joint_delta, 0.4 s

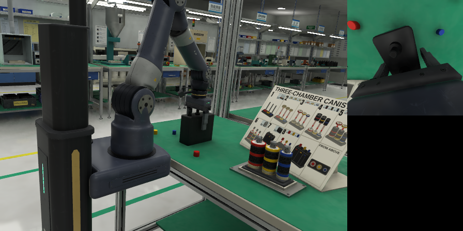R joints -8 27 107 0 46 8, 414 49 78, 0 0 -100, 0 100 0, 81. Torso joints 464. Base. Camera -428 -757 413, 64 73 -25, 76 -64 7

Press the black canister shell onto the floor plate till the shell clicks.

R499500499500502501468 B500500500
